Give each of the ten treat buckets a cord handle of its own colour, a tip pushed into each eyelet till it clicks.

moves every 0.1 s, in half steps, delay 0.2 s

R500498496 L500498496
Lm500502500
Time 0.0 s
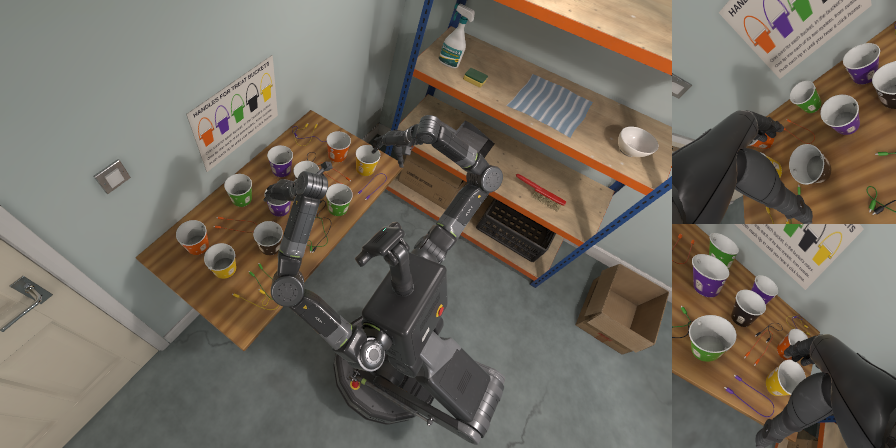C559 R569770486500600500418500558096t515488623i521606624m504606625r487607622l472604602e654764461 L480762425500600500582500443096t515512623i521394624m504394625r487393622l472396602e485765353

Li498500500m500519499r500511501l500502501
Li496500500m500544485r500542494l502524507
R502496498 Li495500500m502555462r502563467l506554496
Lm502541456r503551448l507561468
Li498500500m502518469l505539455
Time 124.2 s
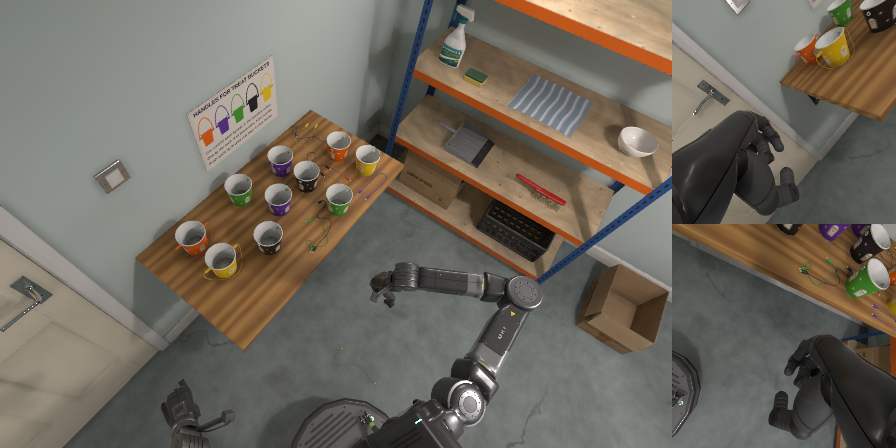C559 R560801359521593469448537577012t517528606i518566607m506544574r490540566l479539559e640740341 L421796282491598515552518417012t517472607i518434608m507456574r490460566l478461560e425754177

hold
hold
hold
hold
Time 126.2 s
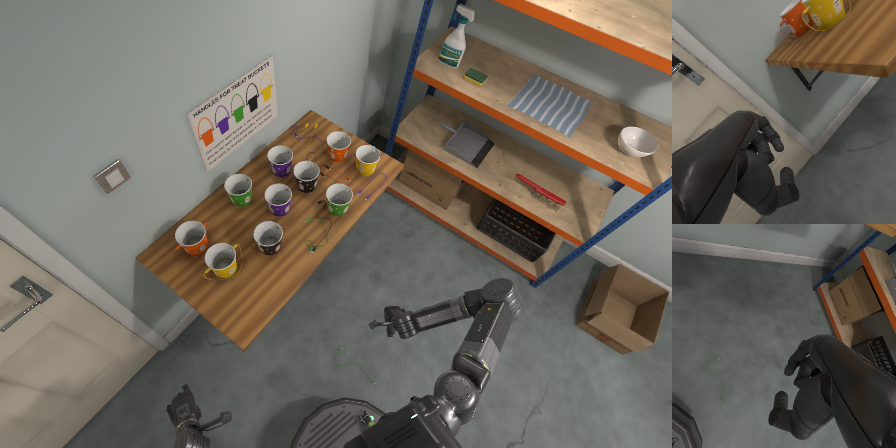C559 R575857351501597477498523597012t517528606i518566607m506544574r490540566l479539559e636755343 L414833284491598515552518417012t517472607i518434608m507456574r490460566l478461560e427768180

R517592466508528500500 L486564502e504526518
R513578470508524498500 L488552502e502520516
R512556478506520498500 L492536502500502500500e504518512
R508538486504514500500 L496524500e504516506
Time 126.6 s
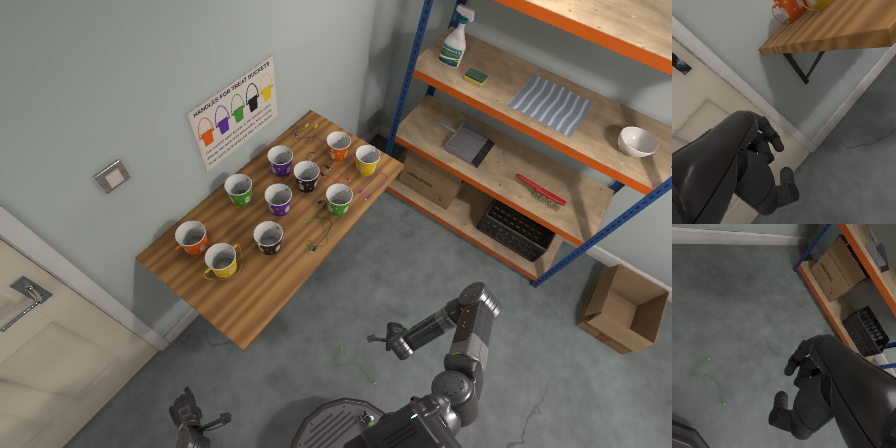C559 R578877343497599483519517597012t517528606i518566607m506544574r490540566l479539559e626770345 L411847284491598515552517417012t517472607i518434608m507456574r490460566l478461560e428774183

R504516494 L498512500
R502506498
hold
hold
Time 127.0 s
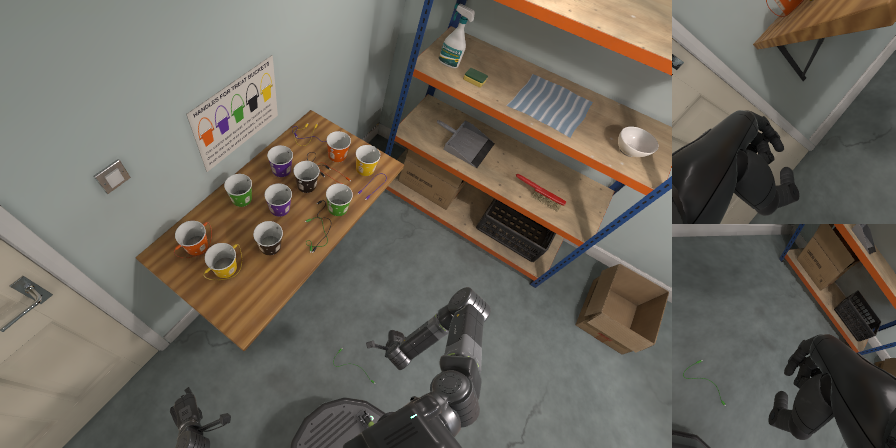C559 R580886340496599487529514595012t517528606i518566607m506544574r490540566l479539559e622777345 L410853284491598515552517416012t517472607i518434608m507456574r490460566l478461560e429777185

hold
hold
R498500502
hold
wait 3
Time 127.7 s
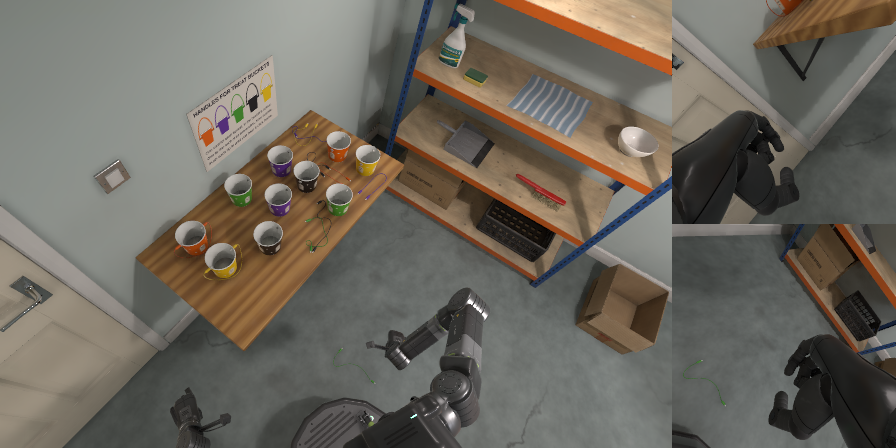C559 R580886340496599487529514595012t517528606i518566607m506544574r490540566l479539559e622777345 L410853284491598515552517416012t517472607i518434608m507456574r490460566l478461560e429777185

R500504500e510510492 L498504500
R500512500e520524484 L498512500e504518498
R502520500e526536480 L500522500e506534496
R502528500e524544484 L502530500e504542496
R502538498e522552486 L502538500498500500500e502550498
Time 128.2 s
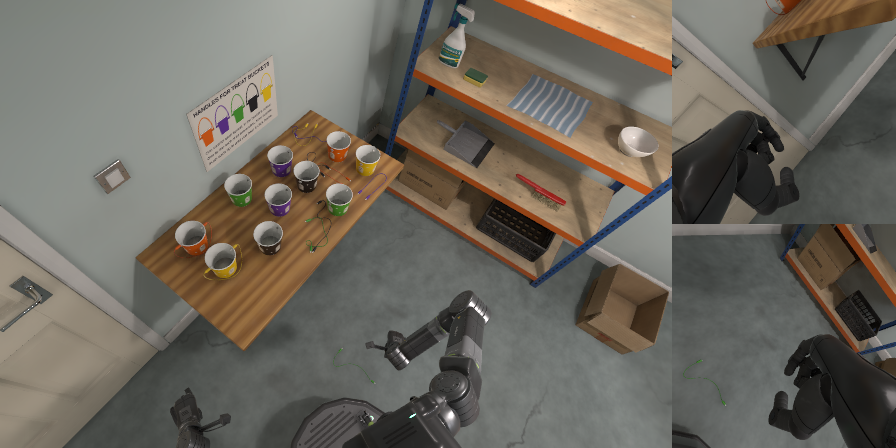C559 R580889340496599487529514595012t517528606i518566607m506544574r490540566l479539559e625781342 L409855284491598515552517416012t517472607i518434608m507456574r490460566l478461560e430780185

R500546498500500500500e518560486 L500548500e502556498
R500554500e516564486 L500556500e504562498
R500558500e512564486 L502560500e504562498
R502552500500500500500e510558492 L502552500e502556498
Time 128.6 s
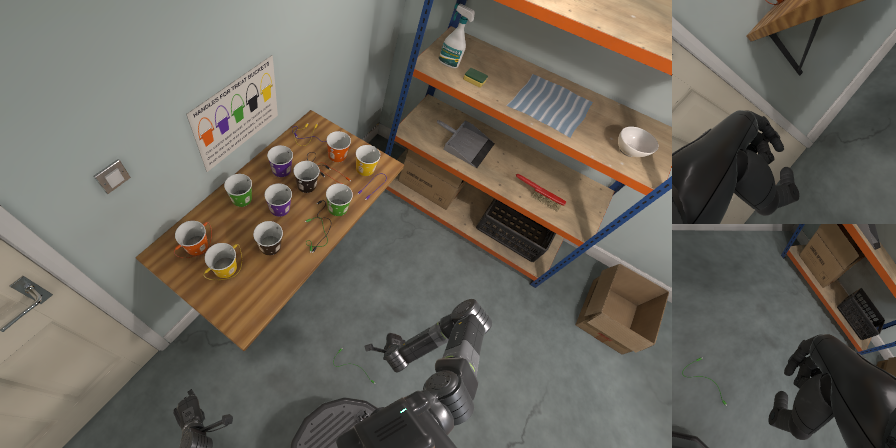C559 R580896340496599486529514595012t517528606i518566607m506544574r490540566l479539559e628789340 L409863284491599514552517416012t517472607i518434608m507456574r490460566l478461560e430788184

R500548500e508554494 L500548500e500554498
R500542500e508552498 L498544500e498550498
R500544498498500500500e508552498 L500544500e496548498
R500544500e508552498 L500544500500500498500e496548500
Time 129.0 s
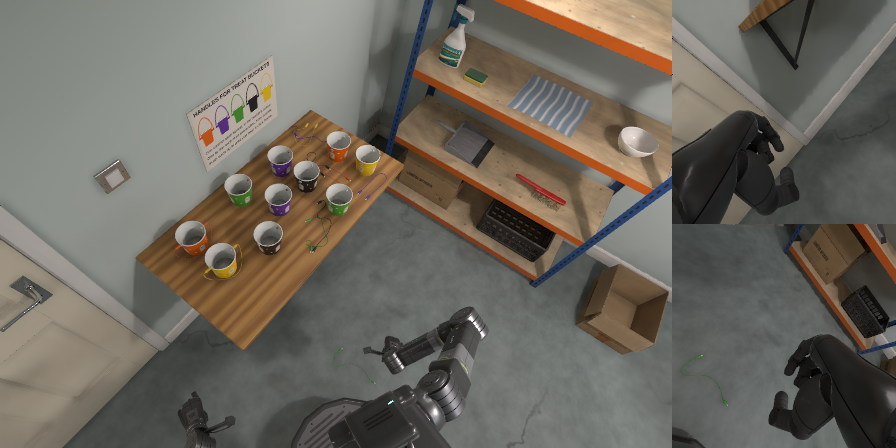C559 R580907340496599486529514595012t517528606i518566607m506544574r490540566l479539559e630801338 L410874284491599514552517416012t517472607i518434608m507456574r490460566l478461560e430800184

R502548498e506554498 L500548500e496552500
R500548500e504556498 L500550500e496552500
R500546500e504554500 L500548500e496550500
R500546500e504552500 L500546500e496550500
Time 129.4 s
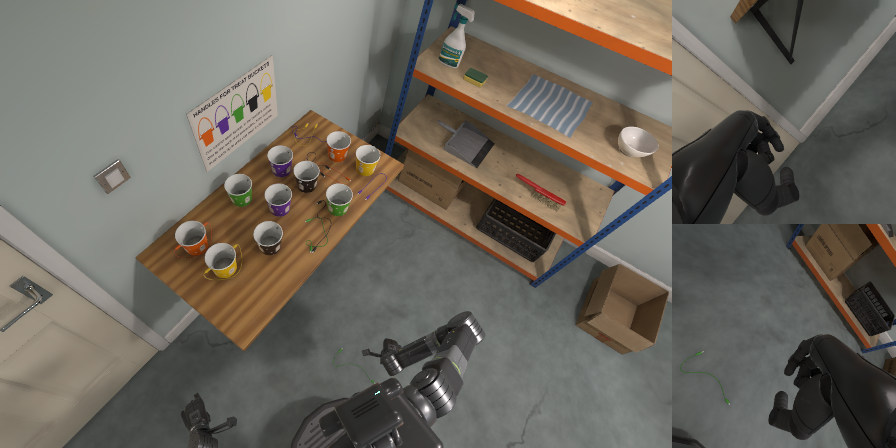C559 R580916339497599485529515595012t517528606i518566607m506544574r490540566l479539559e631812338 L410884284492599514552516416012t517472607i518434608m507456574r490460566l478461560e430810184

R502546498e504552502 L500544500e494548500
R502546500500500498500e504554502 L500546500e494548500
R502544500e504552502 L500546500e492548500
R500546500500500500500e504552502 L500546500498500500500e494548500
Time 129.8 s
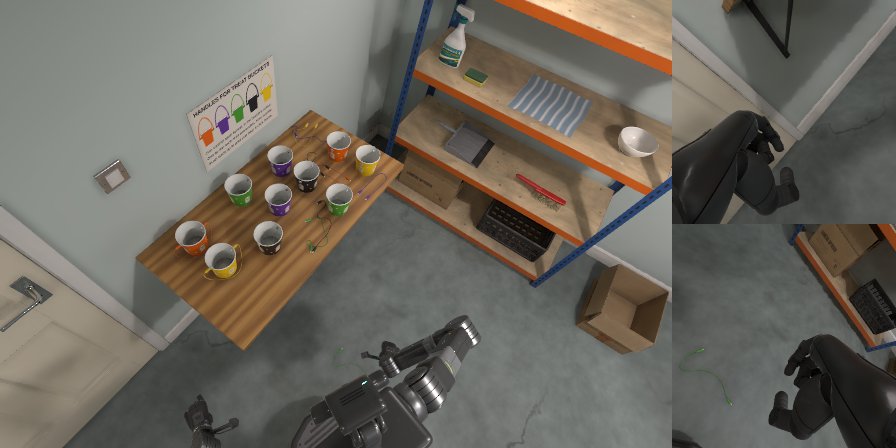C559 R580926339497599485529515595012t517528606i518566607m506544574r490540566l479539559e632822338 L410893284492599514552516416012t517472607i518434608m507456574r490460566l478461560e429820183

R500546500e502552502 L500546498e494548500
R500544500e502550504 L500546498e492546500
R500544500e502550504 L502544500e492544500
R500544498e502550504 L500542500e492544500
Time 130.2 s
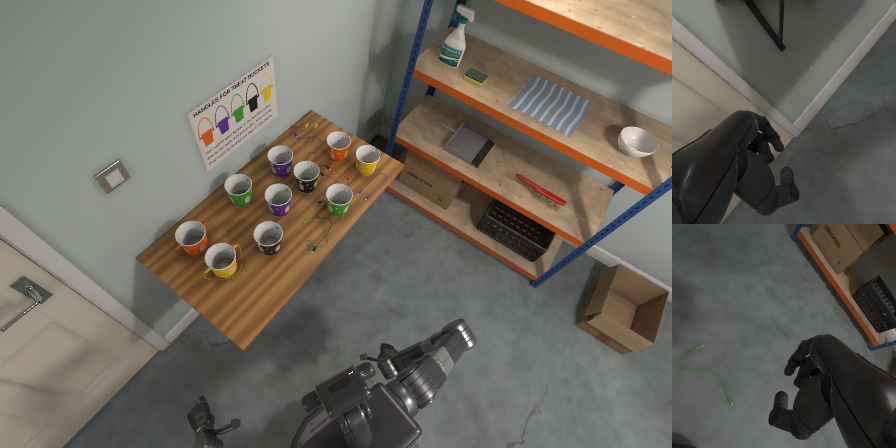C559 R581935339497599485529515594012t517528606i518566607m506544574r490540566l479539559e633833338 L410903284492599513552515416012t517472607i518434608m507456574r490460566l478461560e427829183

R502544500e502550504 L500542500e492544500
R500544500e502550504 L500544500e490544500
R500542500e502548506 L502542500e488540502
R500540500e502548506 L500540500e488538502
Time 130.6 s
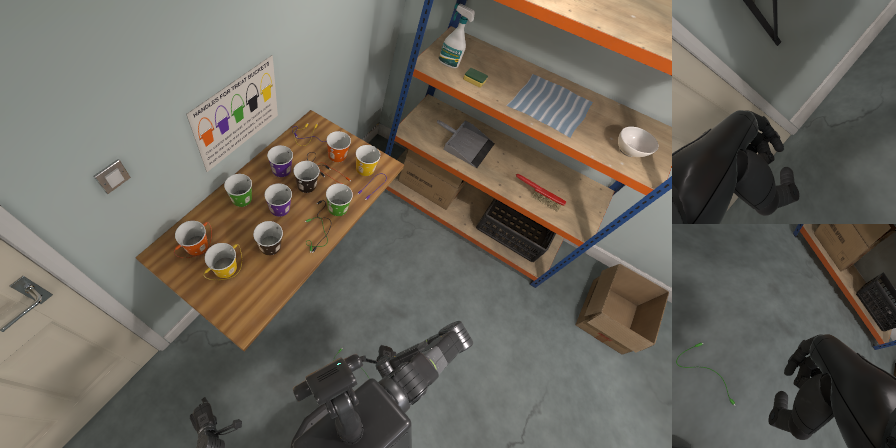C559 R581945339497599485529515595012t517528606i518566607m506544574r490540566l479539559e633845339 L410913284492599513552515416012t517472607i518434608m507456574r490460566l478461560e425840183

R500540500e502548506 L500538500e488538500
R500542500e502550504 L500542500e490540502
R500540502e502548504 L500538500502500500500e490538502
R500536502502500502500e504544506 L500532500e486530502
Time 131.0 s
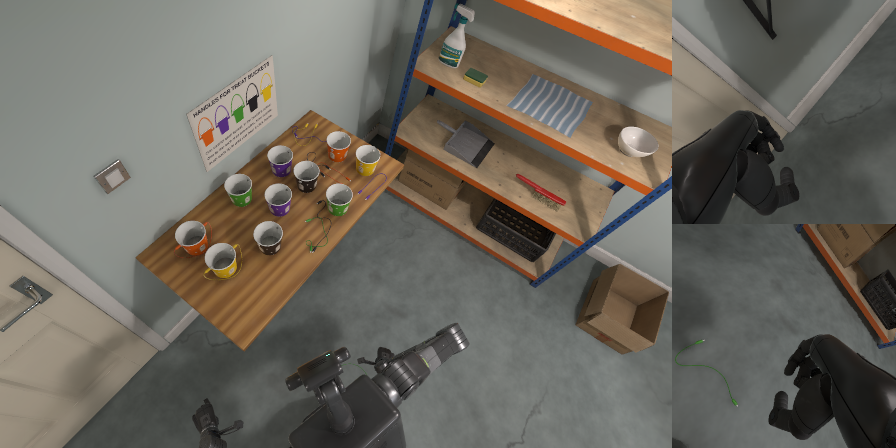C559 R580953339497599485529515594012t517528606i518566607m506544574r490540566l479539559e634852340 L410920284492599513552515416012t517472607i518434608m507456574r490460566l478461560e423846184

R498526502e504540510 L502524500502500502500e480520504
R498516502e504528504 L500514502e486516502
R498506502502500500500e504516496 L500502502e498512500
Re504504492
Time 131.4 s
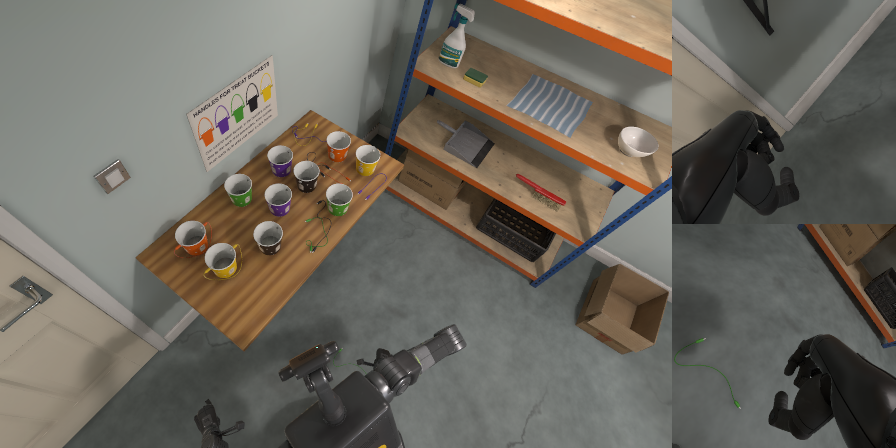C559 R580959340497599486529515595012t517528606i518566607m506544574r490540566l478539559e635861342 L410927284491599514552516416012t517472607i518434608m507456574r490460566l478461560e421852184

hold
L500502498
R500502500
R500500500
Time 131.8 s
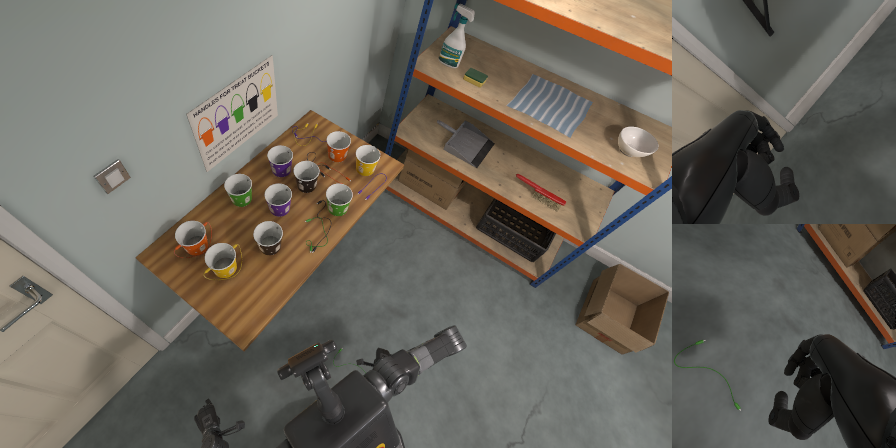C559 R580960340497599487529514595012t517528606i518566607m506544574r490540566l479539559e635863341 L410926285491599514552517416012t517472607i518434608m507456574r490460566l478461560e420853184

R500502500
R502510496500502502500
R506524492500506502500
R510544488502512500500
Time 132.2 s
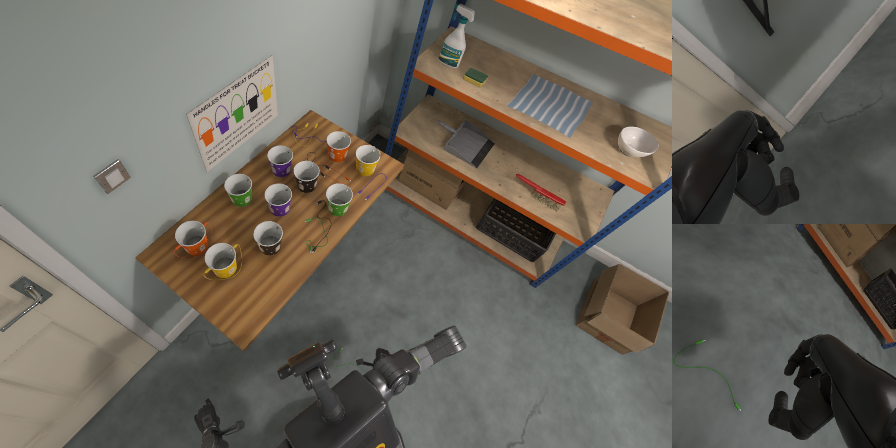C559 R580960341497599487529514595012t517528606i518566607m506544574r490540566l479539559e635863341 L409926285491599514552517416012t517472607i518434608m507456574r490460566l478461560e420853184

R512564486502516498500
R514584482502520500500 L500500498502500500500
R516594480502522500500
R518600478502522500500
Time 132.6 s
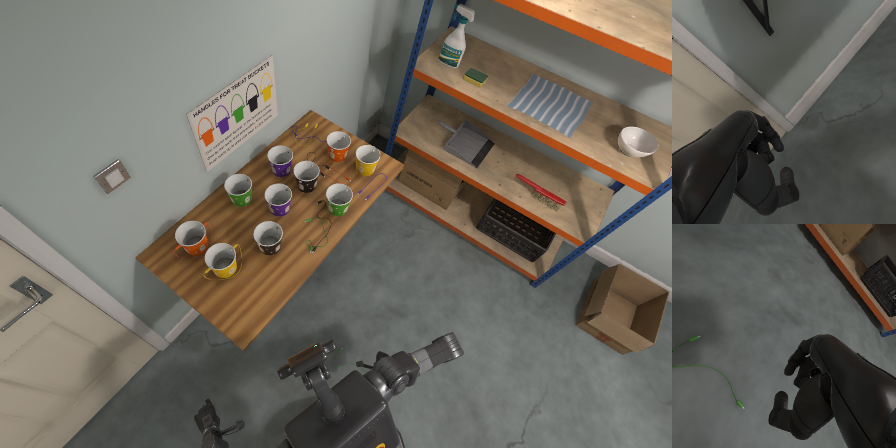C559 R581970338495599488537513592012t517528606i518566607m506544574r490540566l479539559e634869336 L409927285491599514552517416012t517472607i518434608m507456574r490460566l478461560e420853184

R518600478502522498500e469566453
R516598480502522498500e463564459
R514594482504518500500e459560461
R510588486502514500500
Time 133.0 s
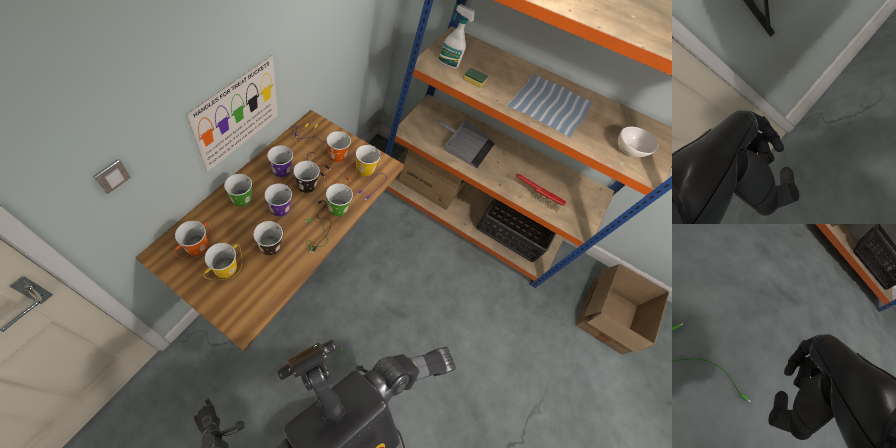C559 R585990334494599490551512585012t517528606i518566607m506544574r490540566l479539559e630882326 L409927284491598515552517416012t517472607i518434608m507456574r490460566l478461560e421853184

R508584490502510500500
R504578496
R502574498
R500564500
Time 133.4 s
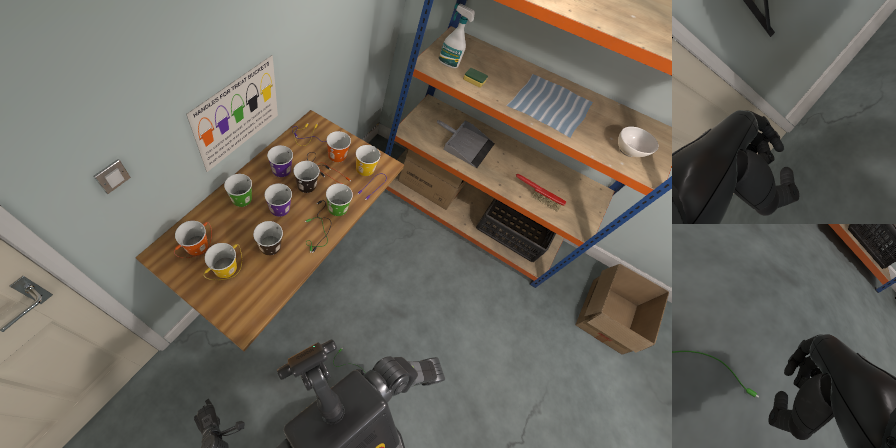C559 R587999332493599492558511581012t517528606i518566607m506544574r490540566l479539559e619896317 L409927284491598515552517416012t517472607i518434608m507456574r490460566l478461560e420853184

R498556500e454532493
R500540500
R500526500
R500512498
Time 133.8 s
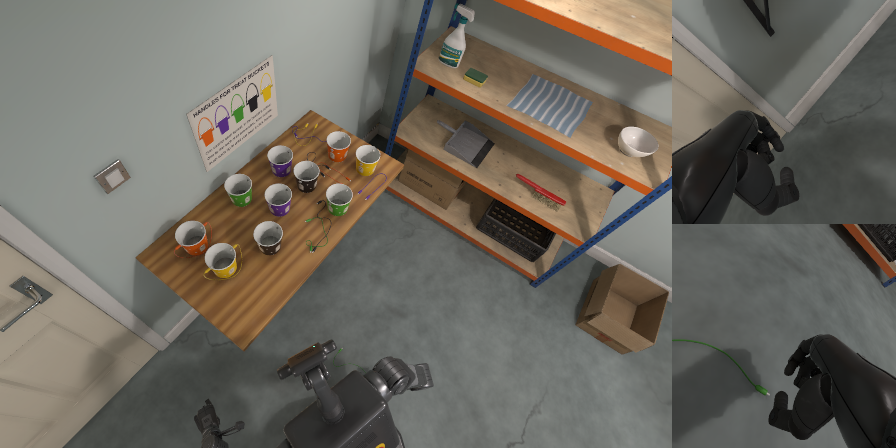C559 R586999332493599492558511581012t517528606i518566607m506544574r490540566l479539559e612901315 L409927284491598515552517416012t517472607i518434608m507456574r490460566l478461560e420853184

R500504500
hold
hold
hold
R500510500
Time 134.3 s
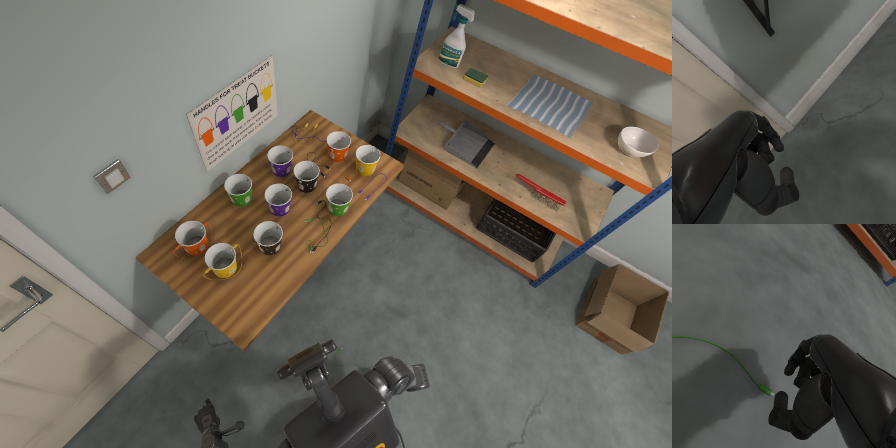C559 R587999332493599492558510581012t517528606i518566607m506544574r490540566l479539559e609903314 L409927284491598515552517416012t517472607i518434608m507456574r490460566l478461560e420853184

R502524500
R500540498
R502548498500502500500
R500548498
R502540498
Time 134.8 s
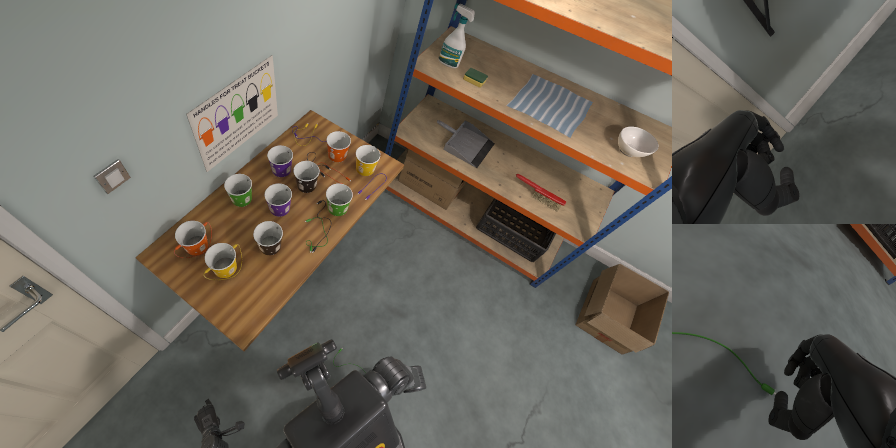C559 R587999332493599492558510581012t517528606i518566607m506544574r490540566l479539559e605906313 L409927284491598515552517416012t517472607i518434608m507456574r490460566l478461560e420853184

R502530500
R500522500
R500516500
R500510500
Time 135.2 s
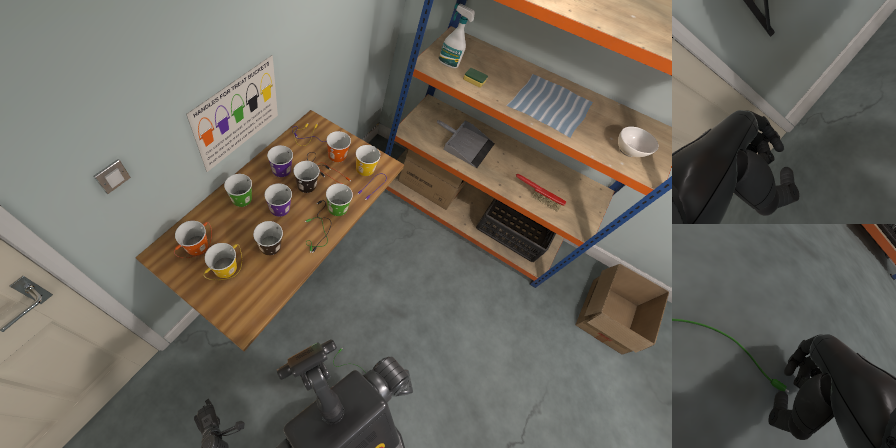C559 R587999331493599492559511580012t517528606i518566607m506544574r490540566l479539559e592911311 L409927284491598515552517416012t517472607i518434608m507456574r490460566l478461560e420853184

hold
R500500500
hold
hold
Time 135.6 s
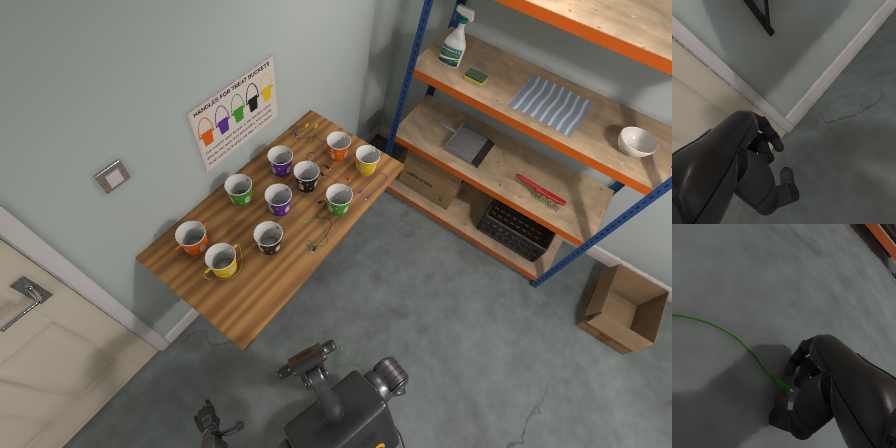C559 R587999331493599492559511580012t517528606i518566607m506544574r490540566l479539559e587912310 L409927284491598515552517416012t517472607i518434608m507456574r490460566l478461560e420853184

R500502500
R502504500
hold
hold
Ri499500501
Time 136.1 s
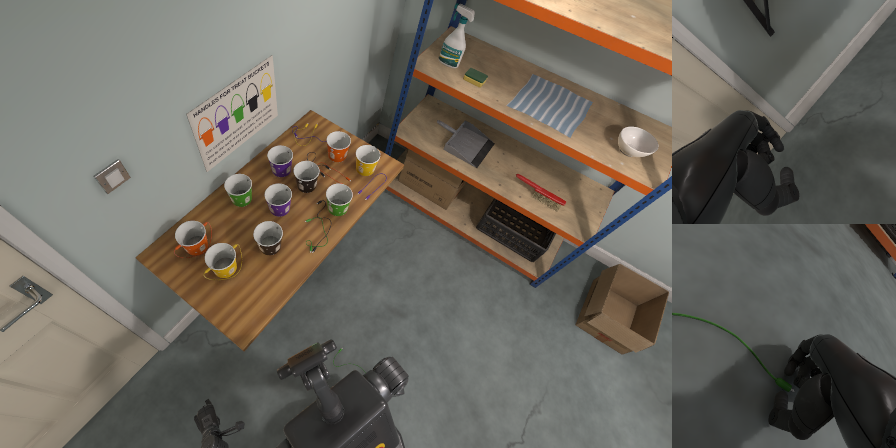C559 R587999332493599492559510580011t517528606i518566607m506544574r490540566l479539559e585913310 L409927284491598515552517416012t517472607i518434608m507456574r490460566l478461560e420853184

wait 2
Rt500505500i500496501
hold
R500500498498500500500i500496501
Ri501495500
R498502496t501502500i501495500 L502496500
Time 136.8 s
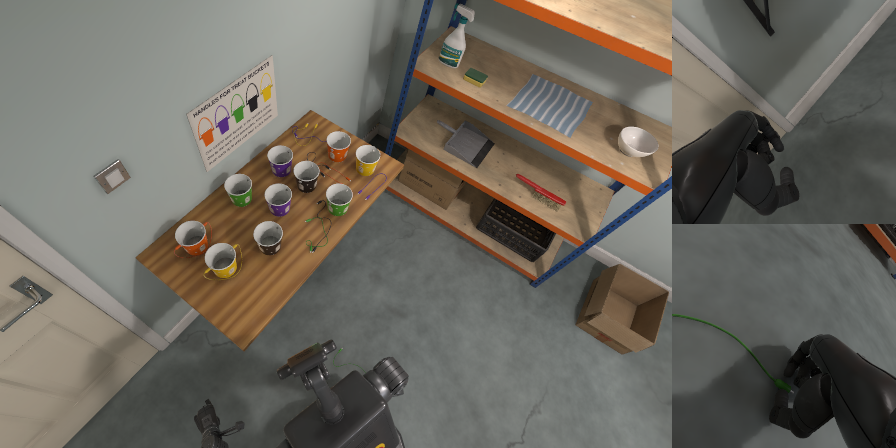C559 R587999332493600493559510580007t517531606i518563608m507544574r490540566l479539559e585913310 L409927284491598515552517416012t517472607i518434608m507456574r490460566l478461560e420853184

Ri501495500
Rt500503500i500495500
hold
Rt500503500i500498500
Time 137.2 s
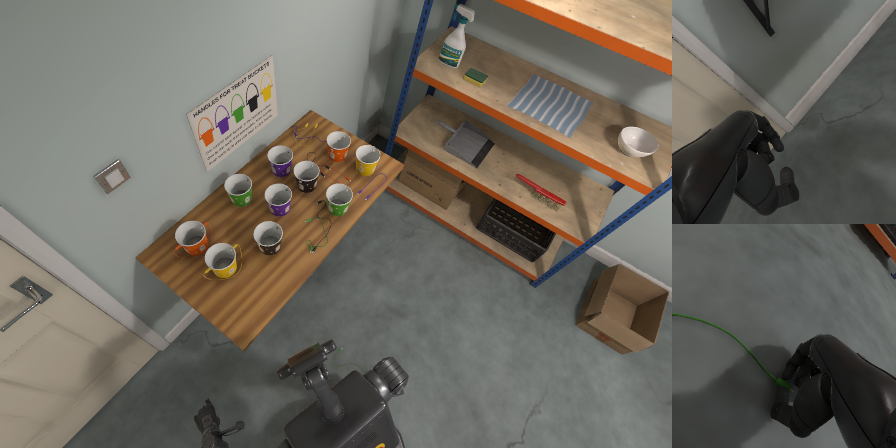C559 R588999332494599492559510580002t518534606i519558608m507544574r490540566l479539559e585913310 L409927284491598515552517416012t517472607i518434608m507456574r490460566l478461560e420853184

Rt500500499
Rt501502498i501497498m500500497r500500497l500501498
Rl501500497
Rt501503499i501496499m500500497r500500497l501501497
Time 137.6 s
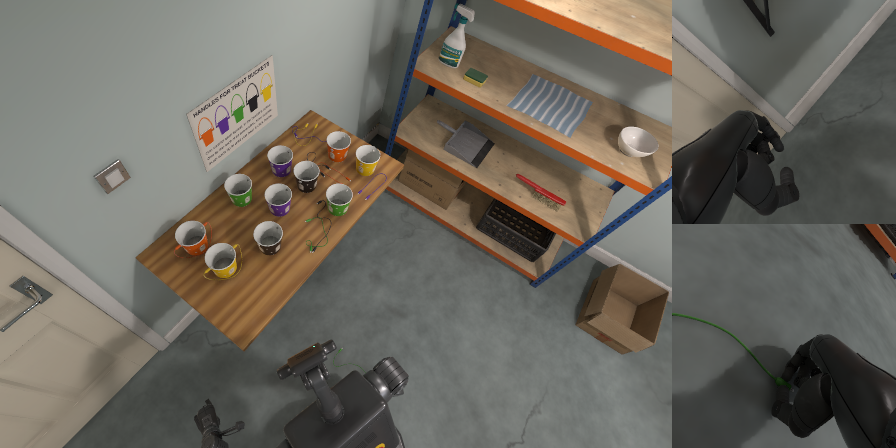C559 R588999332494599492559510580000t517536607i519557608m507544574r490540566l479539559e585913310 L409927284491598515552517416012t517472607i518434608m507456574r490460566l478461560e420853184

Rt500503499m500500497r500500497l501501498
Rm500500497r500500497l500500498
Rm500500497r500500497l500500498
Rm500500497r500500497l500500498
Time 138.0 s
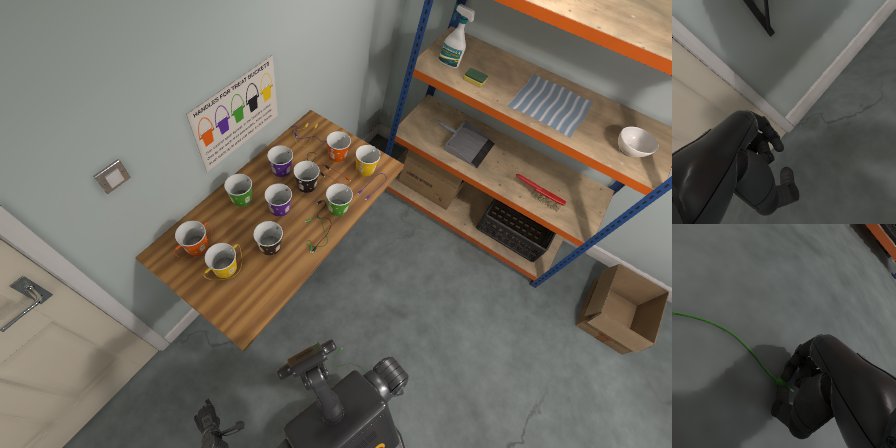C559 R588999332494599492559510580000t518535606i519556607m507544570r490540562l479540556e585913310 L409927284491598515552517416012t517472607i518434608m507456574r490460566l478461560e420853184

Rt500504498i500496498m500500497r500501498l500501498
R498498500m500500499r499502499l500501500
R498496500i500495498m500500501r499501501l500500501
R500488500t500505498
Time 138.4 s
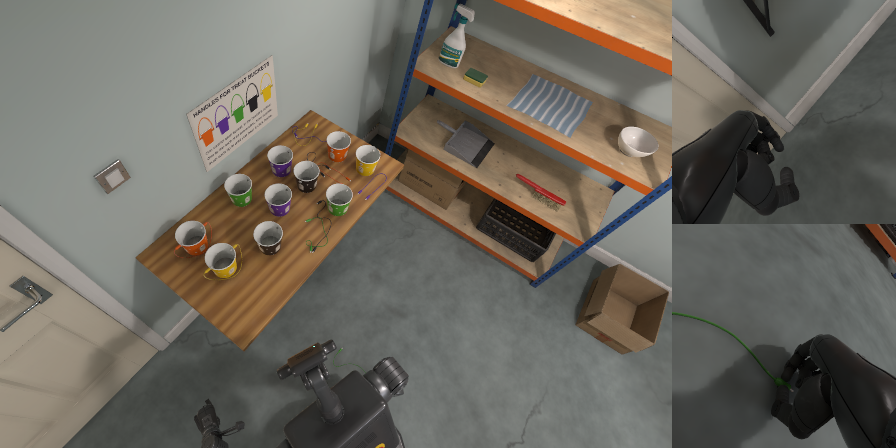C559 R588999332494599492559510580000t518535606i519556608m507544566r491540559l479540553e585913310 L409927284491598515552517416012t517472607i518434608m507456574r490460566l478461560e420853184

R500480500t500506498i501494497r500500501
R500464502
R498450502t501507497i502492496
R496432506e588460523
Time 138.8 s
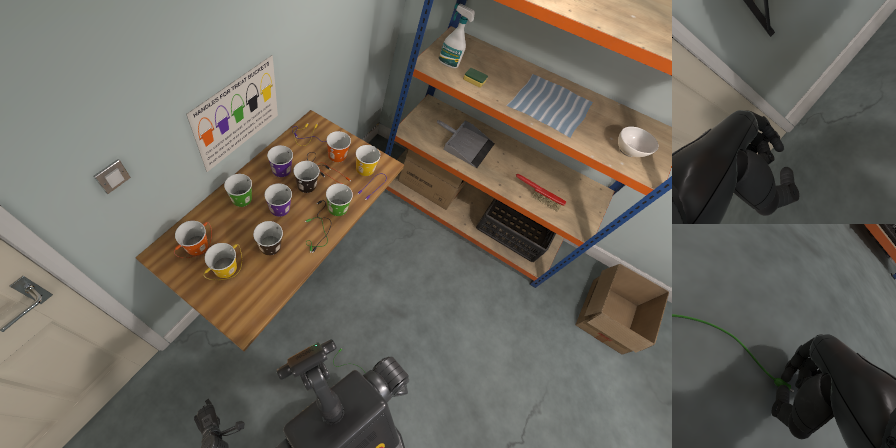C559 R587999332493599492559511580000t518536606i519556608m507544567r490541560l478540554e590911310 L409927284491598515552517416012t517472607i518434608m507456574r490460566l478461560e420853184

R494420506t501508496i502491495m500500499r500500499e586454527
R492410510500496500500t501509495i501490494l500500499e583450531
R488406514500492502500e575448531
R484404522500486502500t501511495i501489493m500501499r500501499l500501499e565448537
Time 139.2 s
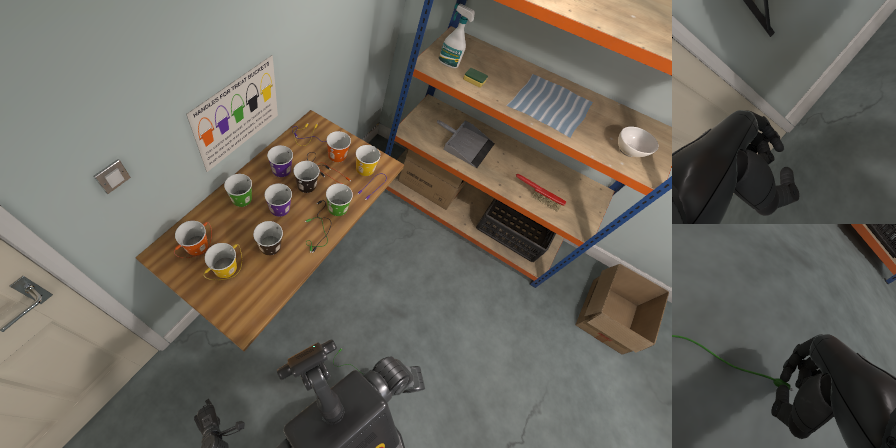C559 R586999332494599492559510580000t518536606i520555608m507544567r490541560l478540554e607904314 L409927284491598515552517416012t517472607i518434608m507456574r490460566l478461560e420853184

R482406528500482500500e553448541
R477410536500478500500e543450547
R475412540500474500500t502512494i503487492m500500499r500501499l501500499e537450551
R473414544500470502500e531448553
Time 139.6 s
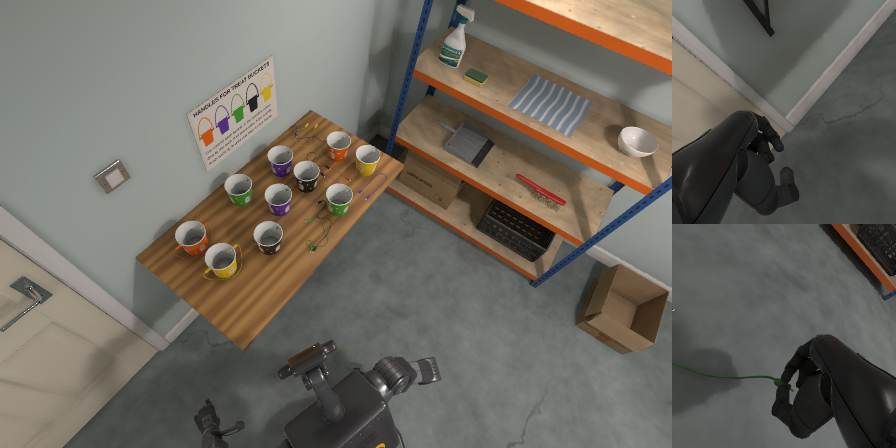C559 R583999336494599491552511584000t518536606i519555608m507544566r490542559l478541553e620894321 L409927284491598515552517416012t517472607i518434608m507456574r490460566l478461560e420853184

R473414546502470502500t501513493i503486491m500500498r500500498l500500499e527446554
R473418544502470502500t501514492i503486490r500500498l500501499
R473422542500472500500
R473428542500472500500
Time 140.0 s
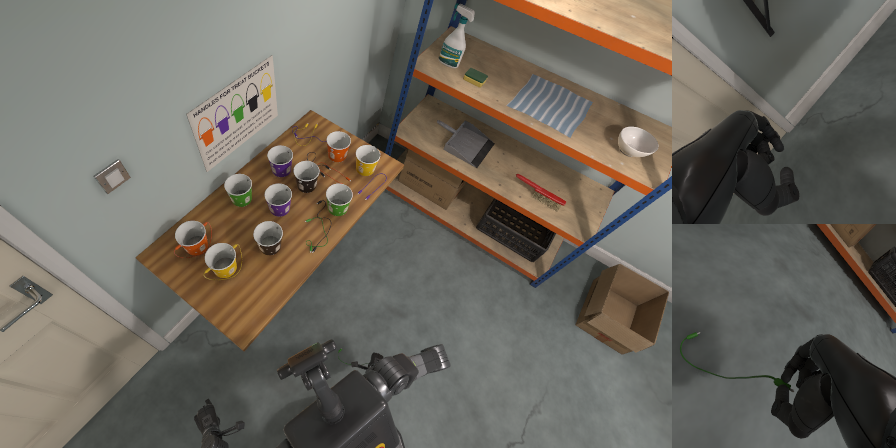C559 R578989345496599490536510593000t518536606i519555609m507545564r490543558l479541552e627884331 L409927285491598515552517416012t517472607i518434608m507456574r490460566l478461560e421853184

R473434540500474500500
R475442534500476500500
R475448534500476502500
R475454530500478502500
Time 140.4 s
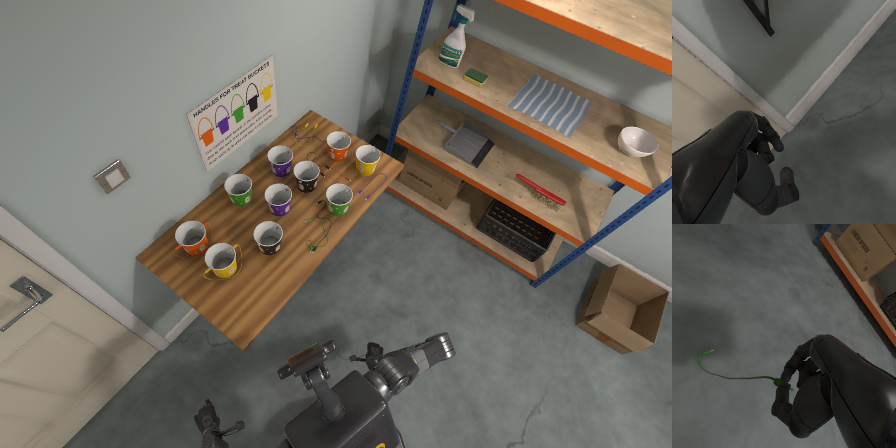C559 R573975353498599490517510598000t518536606i519555609m507545563r490543556l478542551e630874339 L409927285491598515552517416012t517472607i518434608m507456574r490460566l478461560e421853184

R475458530500480500500
R480464524500482500500
R484470520500486500500
R488478514500490502500
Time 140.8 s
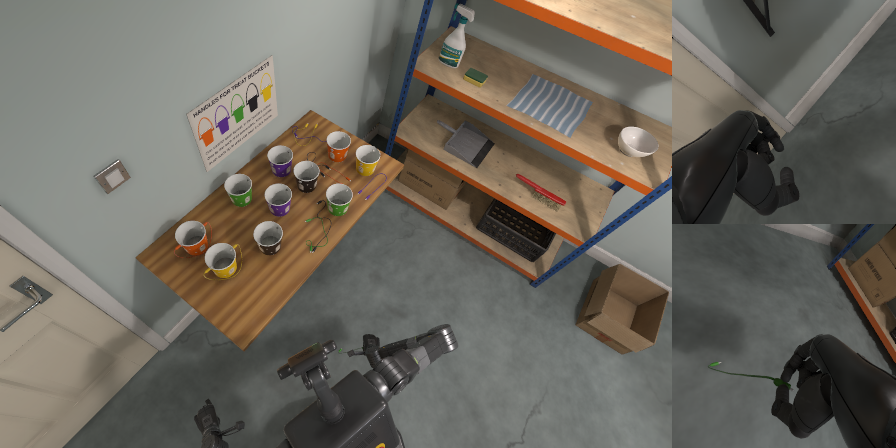C559 R567965360500599490501510599000t518536606i519555609m507545563r490543556l478542551e630867346 L409927285491598515552517416012t517472607i518434608m507456574r490460566l478461560e421853184

R492486510500494502500
R496492506
hold
hold
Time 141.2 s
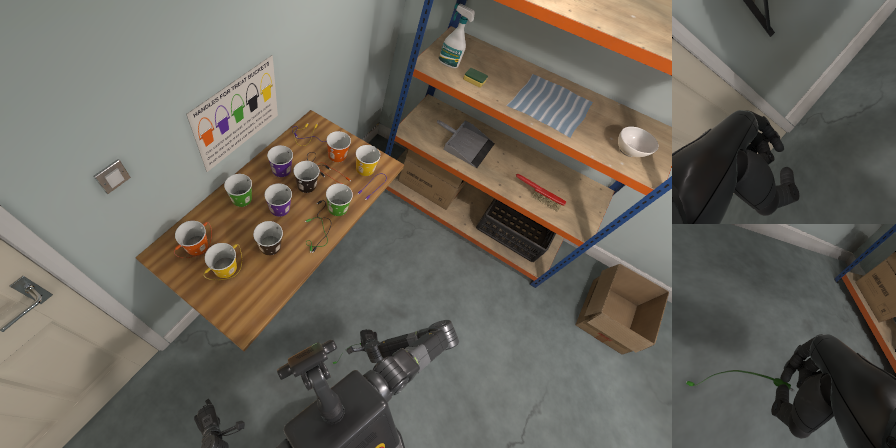C559 R565961362500599489494511599000t518536606i519555609m507545563r490543556l478542551e631864347 L409927285491598515552517416012t517472607i518434608m507456574r490460566l478461560e421853184

hold
hold
hold
hold
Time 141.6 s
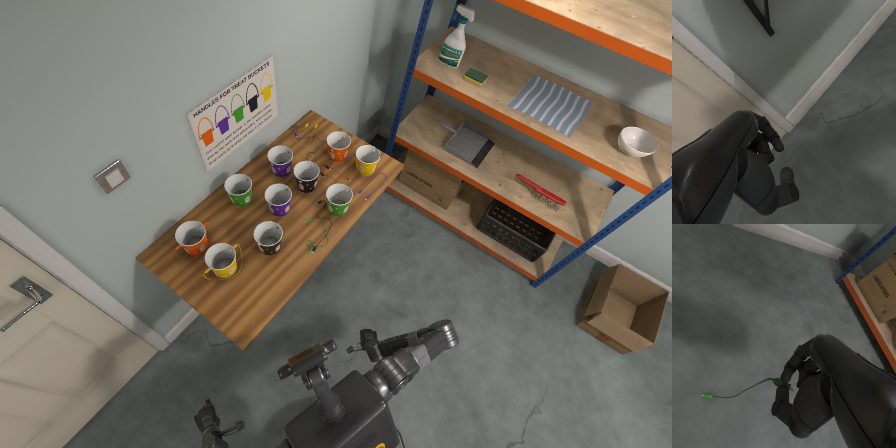C559 R565961363500599489494511599000t518536606i519555609m507545563r490543556l478542551e630864347 L409927285491598515552517416012t517472607i518434608m507456574r490460566l478461560e421853184

hold
hold
hold
hold
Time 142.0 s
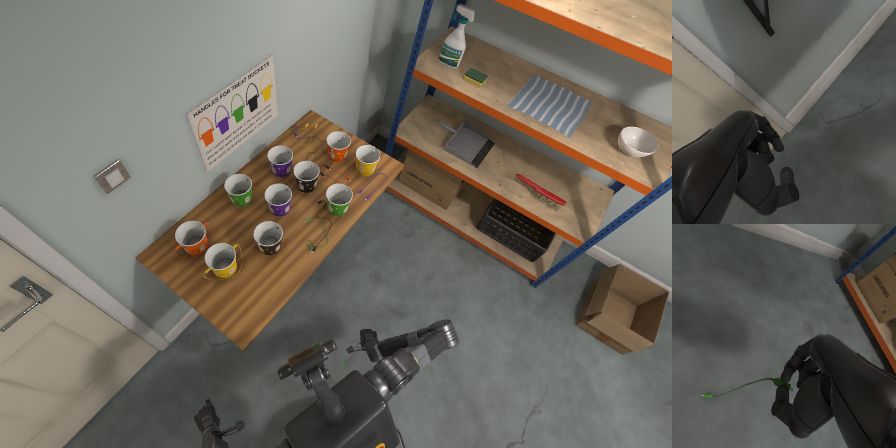C559 R565961363500599489494511599000t518536606i519555609m507545563r490543556l478542551e630864347 L409927285491598515552517416012t517472607i518434608m507456574r490460566l478461560e421853184

hold
R500492500 L500492500
R498484502502500500500e502492494 L500484500e510502494
R498474502e504484484 L500472500500500502500e520502490
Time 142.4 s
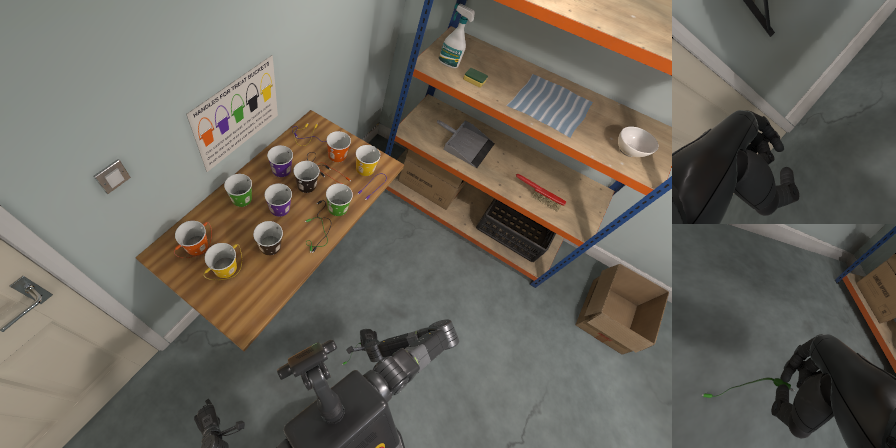C559 R565961363500599489494511599000t518536606i519555609m507545563r490543556l478542551e630864347 L409927285491598515552517416012t517472607i518434608m507456574r490460566l478461560e421853184

R500464502t501513493i503485489m500501499l500500499e506478474 L500462498e526496488
R500458500e507472470 L500456498502500502500e524486492
R500452502502500500500e507466470 L500452500e522478492
R500444502e507460470 L500444500e520470494
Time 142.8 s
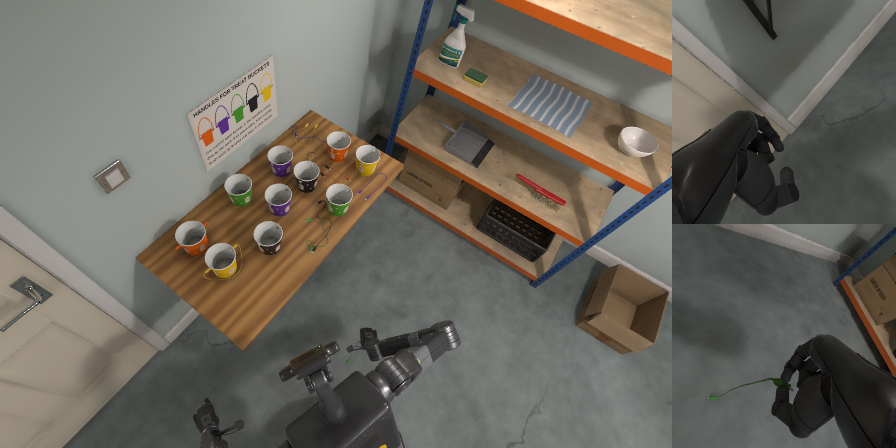C559 R564956363500600490494510599000t518536606i519555609m507545563r490543556l478542551e631861345 L409922285490598515552518416012t517472607i518434608m507456574r490460566l478461560e423852182

R500438500e509456470 L500436500e518464494
R500444500e508458472 L500442498e518466496
R500448498e506460474 L500448498e516466496
R500456500e504464474 L502456498e516470498
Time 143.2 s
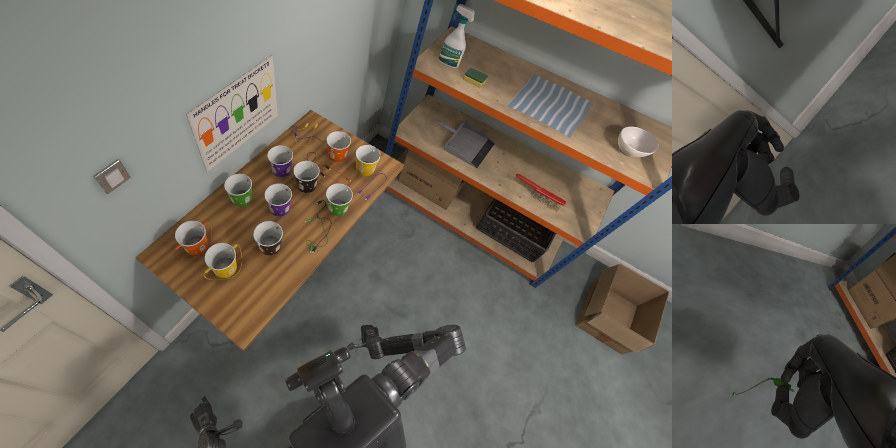C559 R564946364499600491494509599000t518536606i519555609m507546563r490543556l478542551e633853339 L409911285490598516552519416012t517472607i518434608m507456574r490460566l478461560e427846181

R500454500e504462476 L500452500e516468500
R502454500e504462476 L502454500e516466500
R500450498e504460476 L500450500e514462500
R500454498e502462476 L502452500e514462500
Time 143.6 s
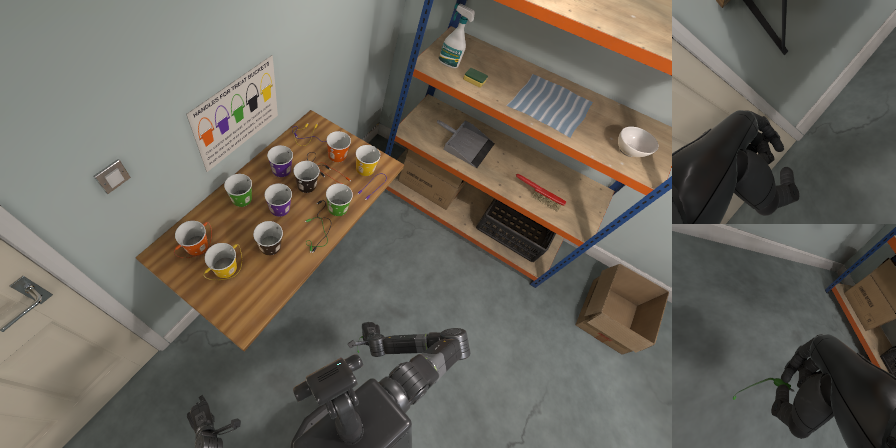C559 R564936364500600491494509599000t518536606i519555609m507546563r490543556l478542551e634846334 L409901285490598516552519416012t517472607i518434608m507456574r490460566l478461560e431840180

R500454500e502462478 L502454498e514464500
R500454500e502462478 L500456498e514464500
R502454498e502462480 L500454500e512462500
R500454498e502462480 L502454500e512462500
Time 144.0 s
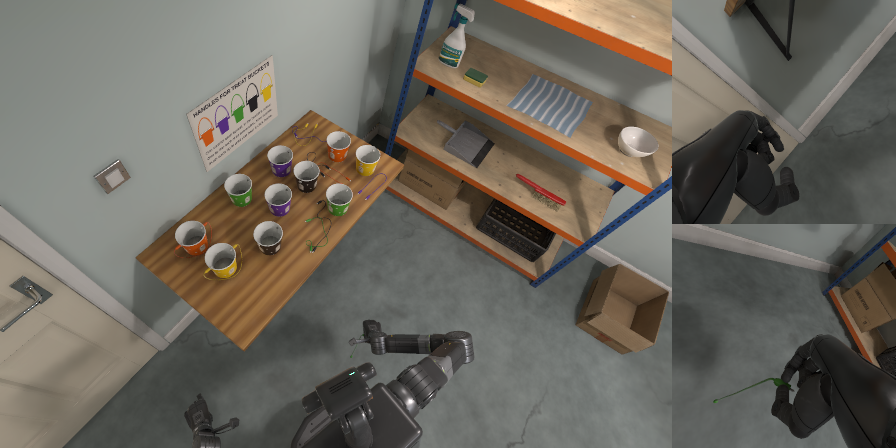C559 R564926364499600491494509599000t518536606i519555609m507546563r490543556l478542551e634836328 L409891285490598516552519416012t517472607i518434608m507456574r490460566l478461560e434831180

R502456500e500462480 L500456500e512462500
R500456498e500462480 L500456498e512462500
R502454500e502462482 L500454500e510460500
R500454500e500464482 L502454500e510460500
